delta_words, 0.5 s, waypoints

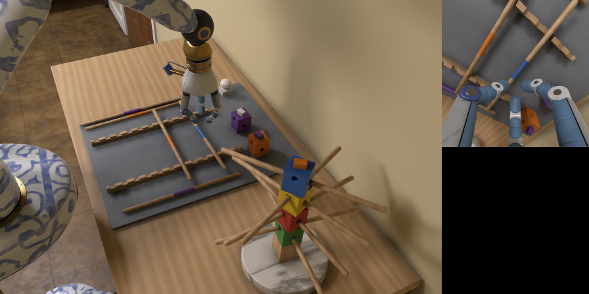R -50 707 870, 1 100 1, 85 -1 53, 22, tips 0 -19 147, 16 9 146, -16 9 147. Base. Camera 807, 0 68 73, 100 0 0

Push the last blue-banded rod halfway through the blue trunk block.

R down 41 away 17 cw 8 tipleft 1 open 1t500500500i500500500m499500499
